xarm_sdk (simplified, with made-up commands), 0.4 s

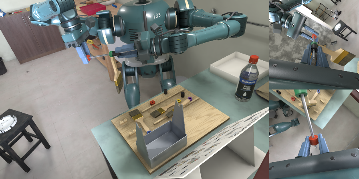R 417 -254 1115, 5 13 -99, 98 -21 2, 23. L 445 -120 1136, -20 -97 -13, -24 18 -95, 18. Base. Camera 1069 -49 1433, -79 -5 -61, 4 99 -13
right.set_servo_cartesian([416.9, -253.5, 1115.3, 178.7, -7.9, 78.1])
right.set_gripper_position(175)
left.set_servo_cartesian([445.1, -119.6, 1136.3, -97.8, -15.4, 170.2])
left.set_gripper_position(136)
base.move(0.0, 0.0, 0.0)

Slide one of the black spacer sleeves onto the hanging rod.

right.set_servo_cartesian([416.9, -253.5, 1115.8, 178.7, -8.0, 78.1])
right.set_gripper_position(0)
left.set_servo_cartesian([445.1, -119.6, 1136.3, -97.8, -15.4, 169.7])
left.set_gripper_position(249)
base.move(-0.1, -0.1, 0.0)
